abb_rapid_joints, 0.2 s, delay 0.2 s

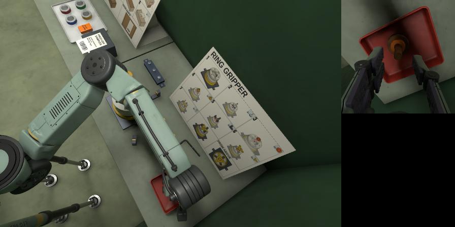R joints -27 111 79 108 -114 -93 -151, 609 -234 108, 0 0 -100, 92 -39 0, 44. Torso joints 613. Base. Camera 537 -190 760, 24 27 -93, 90 -42 11
MoveAbsJ [-26.8,111.3,78.9,107.9,-113.6,-93.3,-151.2], vmax, fine, tool0;
g_MoveTo 44.1;
Set_torso [613.4];
Set_base [0.0,0.0,0.0];

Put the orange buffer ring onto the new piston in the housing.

MoveAbsJ [-26.8,110.2,80.0,109.0,-112.2,-92.2,-151.7], vmax, fine, tool0;
Set_base [-0.1,0.1,0.0];
